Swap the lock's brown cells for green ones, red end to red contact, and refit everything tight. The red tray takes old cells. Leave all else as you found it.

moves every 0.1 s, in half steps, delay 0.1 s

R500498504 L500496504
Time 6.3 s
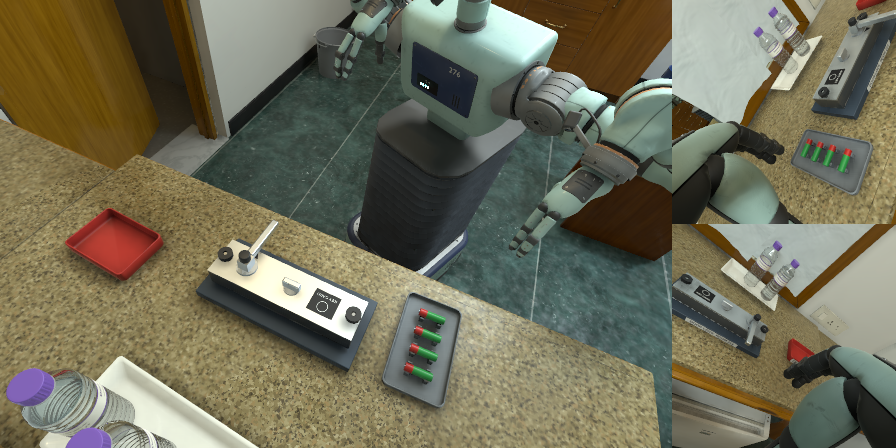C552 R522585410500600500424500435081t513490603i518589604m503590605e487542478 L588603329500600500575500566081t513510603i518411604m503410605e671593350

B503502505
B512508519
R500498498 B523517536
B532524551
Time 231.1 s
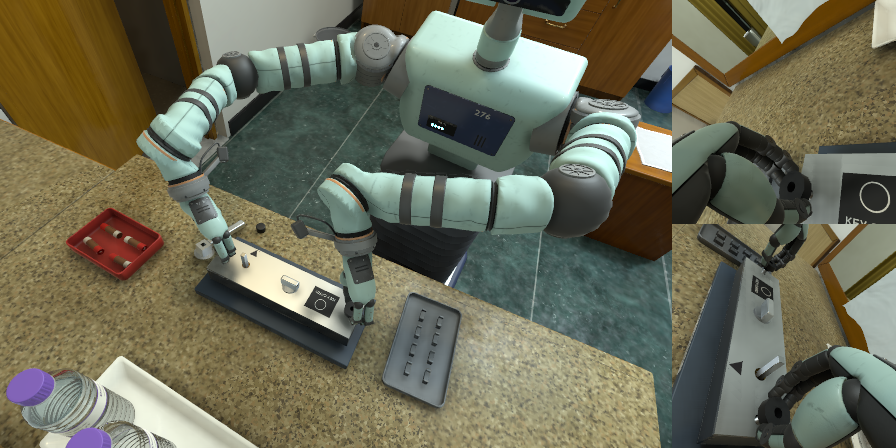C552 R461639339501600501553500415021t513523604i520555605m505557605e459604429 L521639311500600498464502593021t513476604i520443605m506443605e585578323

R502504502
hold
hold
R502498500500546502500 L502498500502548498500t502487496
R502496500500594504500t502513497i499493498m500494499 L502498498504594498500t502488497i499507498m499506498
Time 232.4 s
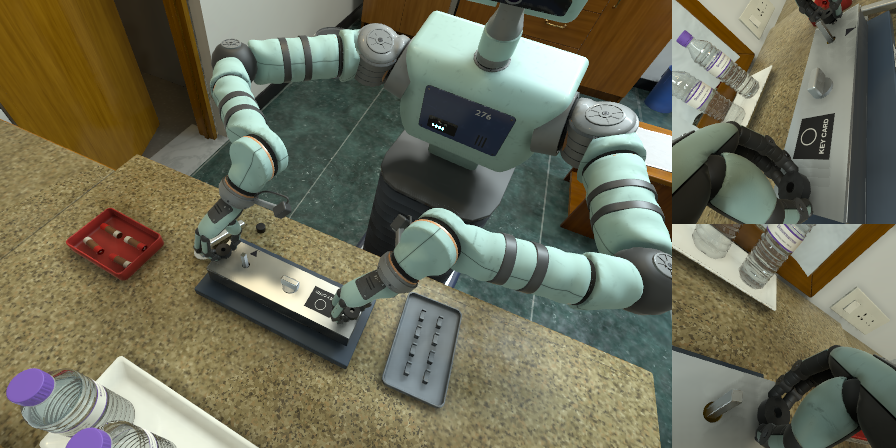C552 R461641339501600500410501457021t513522604i520555605m506556605e460596422 L521641311501600500597499526021t513477604i520443605m505444605e616599307

R502496502502586502500t500503500i500499500m500499500 L500496502502588504500t500498500i500502500m500501500
R502496502500558500500t499500500i500501500m501501500e528462447 L500496502502562502500t500501500i500499500m500499500
R506500502500546498500t500499500i500501500m501502500e538422447 L502496504500548500500
R506500502502544500500t500498500i500502500m500502500e556392444 L502496504500544502500t499502500i500498500m500498500
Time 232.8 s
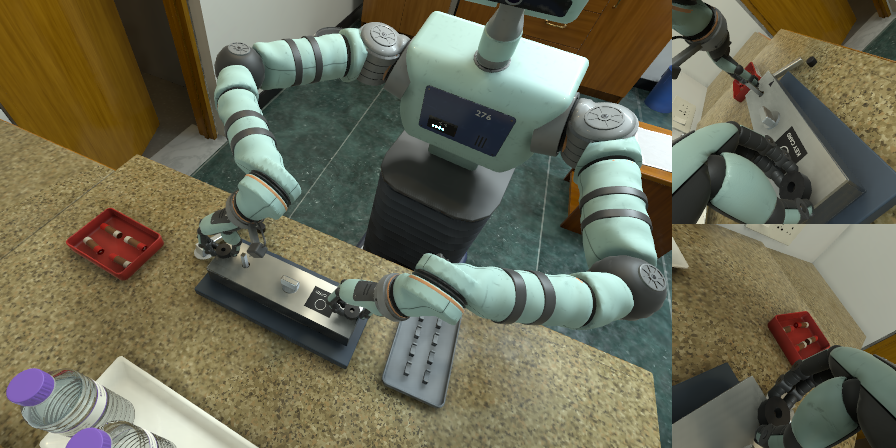C552 R461640339500600500402500522023t513521605i521556605m506557605e466588407 L521641311500600500592500460023t514478605i520442605m505443605e613604308

R502492502500526502500t501497500i500502500m500502500e554408456 L502498502500526502500t499502500i500497500m500497500
R498490500498468500500t500496500i499502500m500503500e508458508 L502498500500466500500t499503500i500497500m500496500
R498494502498414500500 L502496502498412498500i500499500m500497500
R502496506500390500500i500502500m500501500 L502494504498390500500t500503500
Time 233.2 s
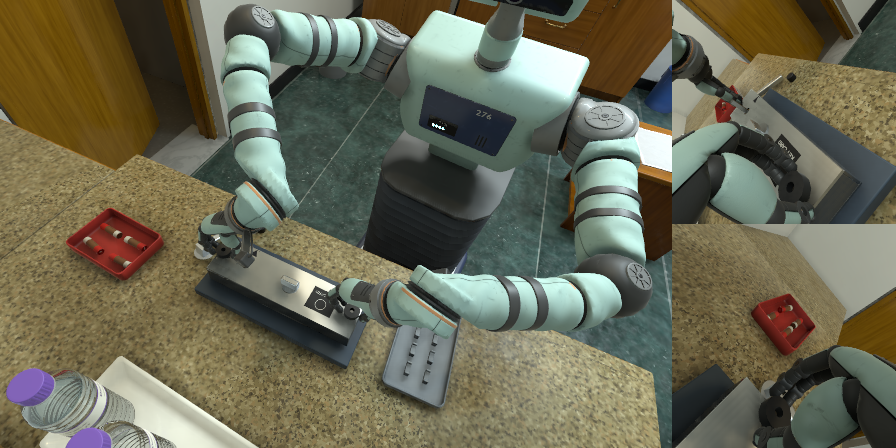C552 R461641339500600500405500530029t513519605i521560605m506560605e474569402 L521641311500600500588500453029t513480605i520439605m505440605e612605308

R502496504500384500500i500501500 L500494506500386502500
R500498502500382500500i500501500 L500498504502384502500t500501500i500499500
R500498502500384498500 L500498500502384502500m501500500
R500498502498386498500 L500496498500386502500
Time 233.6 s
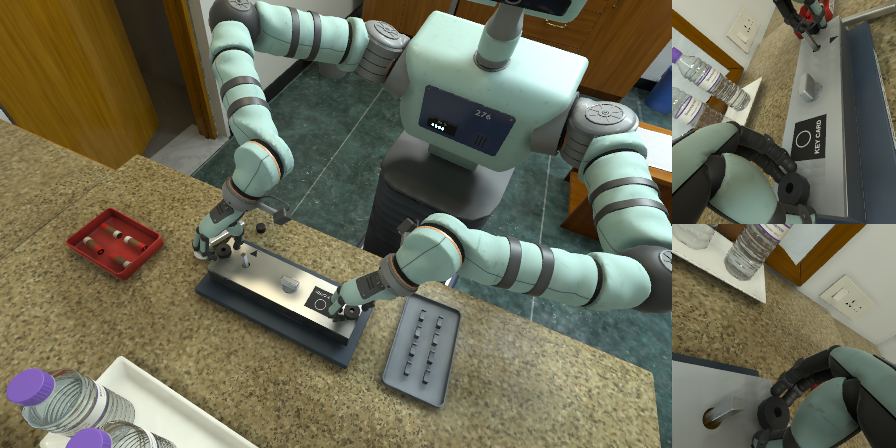C552 R462640339500600501415500447032t513517605i520561605m506561605e463574422 L521641311501600500593499536032t513483605i520439605m505438605e616595307

R500496502498388500500e488514552 L502496500500390500500
R500496502498396500500 L502496502500396500500
R500496500498402500500t500501500i500499500m500499500e492542510 L502496500498400498500t500498500i500501500m500501500
R500496500498400500500t500505500i500495500m500495500 L502498500500398498500t500494500i500505500m500505500
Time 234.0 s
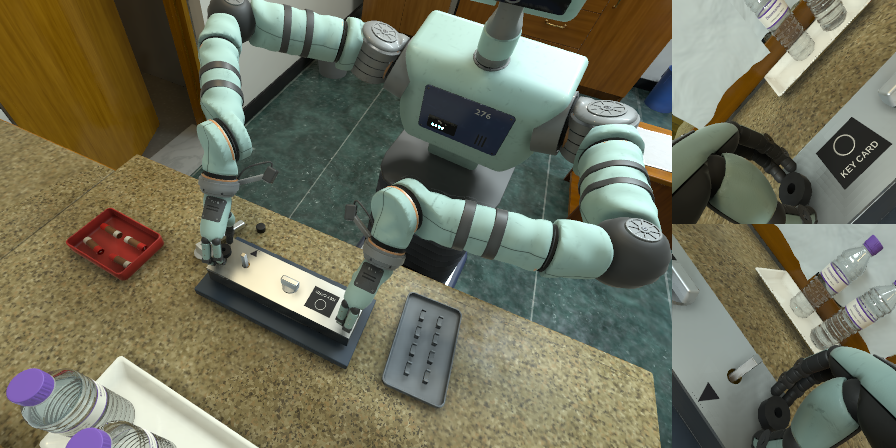C552 R462641340500600502483502401032t513517605i520561605m506561605e460578434 L521641311499600500535500594032t513483605i520438605m506438605e601587312

R500498500498396498500 L502496502500396500500
R502498500498456498500t500505500i500495500m500495500 L502496502500458498500i500505500m500505500
R504498500500546500500t500503499i499499499m499499499 L502496502500546498500t500497499i500499500m500500499
R506494502500592502500t500506498i499497499m499498499 L508498502500590500500t501493498i500501500m500502499
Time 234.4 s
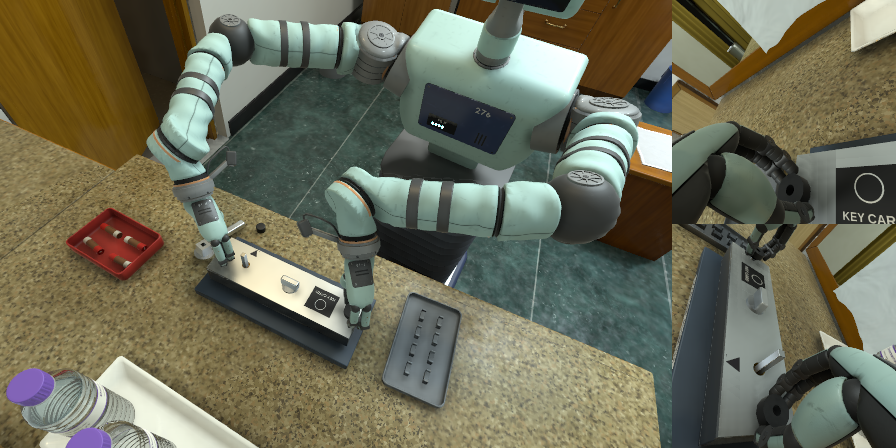C552 R461641339500600500541500409024t513521605i521558606m506557605e459587432 L520641311500600500477500597024t512479605i520443605m506443605e588580321

R508494502498598500500t501509497i499495498m499497498 L506496502500598500500t500489497i499502499m500504498
R506496500498598500500t502508498 L502496500500600500500i499504499
R504496500500604500500t503508498i499494499m500495498 L502498500502606500500t498490498i499505499m500506499
R504494500500610502500 L504498500502612500500i500504499
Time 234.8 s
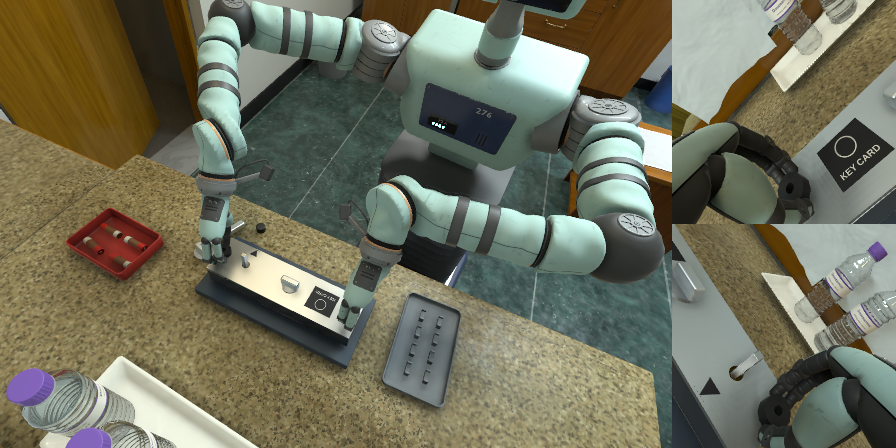C552 R461641340501600501470501405022t511523604i520557605m505557605e459579434 L520641311500600500547500588022t514477604i519443605m506443605e604588311

R504494498500616502500 L504498498500614500500
R502494498500618502500m500496499 L502498498500616502500
R502496500502616502500 L502496498502616502500m499506498e510548498
R504496500502614502500t502506499i500497500m500498500 L502496498502616500500t499494499i500503500m500504499
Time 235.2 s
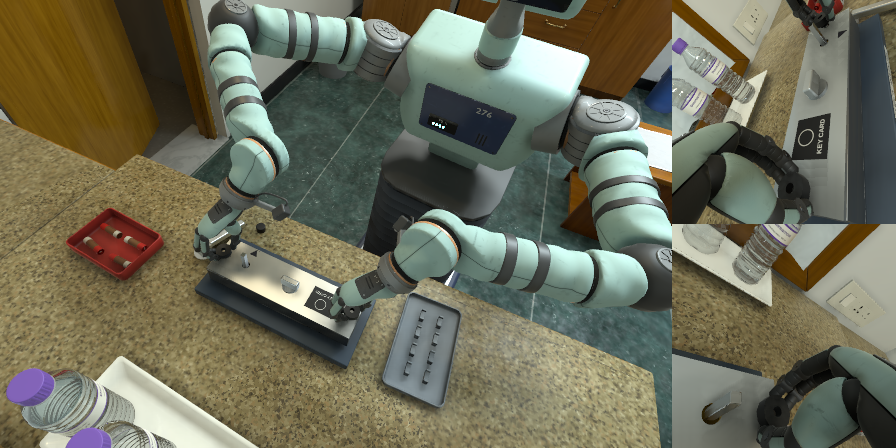C552 R461641340501600500408501461022t511522604i520556605m505556604e463576419 L521641311501600499598499521022t513477605i520443605m506443605e617597307

R502494500502612502500t500502500i500499500m500499500 L500498500502614500500t500499500i500501500m500501500
R502494500502582502500t500499500i500501500m500501500e557470422 L500496502504584502500t500501500i500499500m500499500
R502496500502498502500i500502500m500502500 L500498502502500502500t499501500m500498500
R502494502500424500500t501499500i500503500m500503500 L502498502500422500500t499502500i500498500m500497500
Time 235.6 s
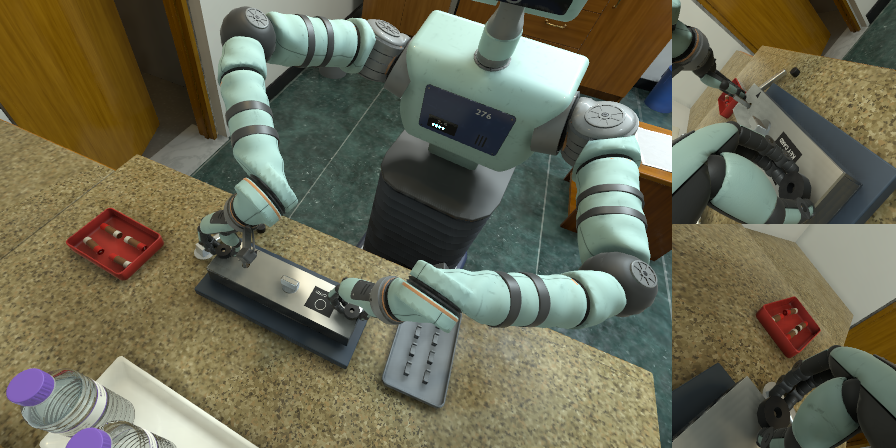C552 R461641339500600500407501537023t510521604i520557605m505557605e474570401 L521641311500600499584499446024t515478605i520442605m506442606e610604309

R504494504500394500500t501498500i500503500 L502496504500392500500t499502500i500497500m500497500
R502496504500384500500m500502500 L502494504500386502500t500503500i499497500m500497500
R500498502500382500500i500502500 L500496502500384502500t500504500
R500498502500384500500t501499500m500501500 L500498500502384502500t499503500i499500500
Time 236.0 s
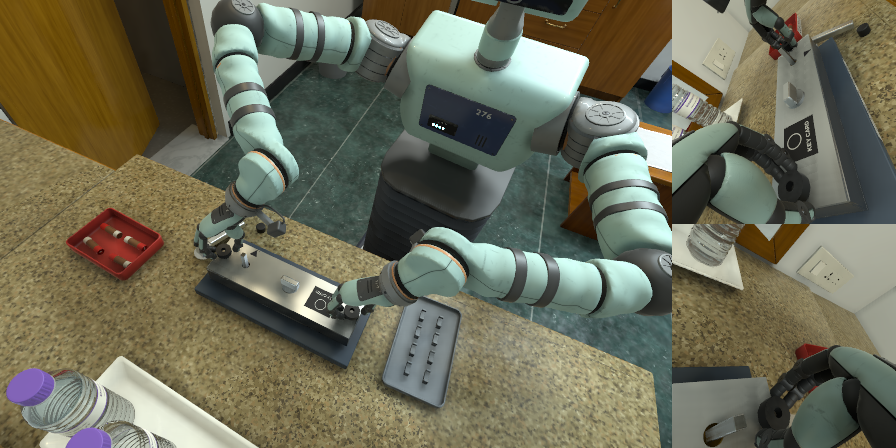C552 R462640339500600500406500467028t511519604i520560605m505560605e465573417 L521641311501600499599499515029t514480605i520439605m506439606e617597306

R502498502500386500500t501499500i500501500m500501500e481516567 L500496500500386502500i500501500
R502496502500388500500m500501500 L500496500498388500500
R500496502498394498500t501499500 L500496502500394500500i501500500
R500496500498400498500t501500500i500499500m500499500e490548508 L500496502500400500500t500497500i501501500m500502500
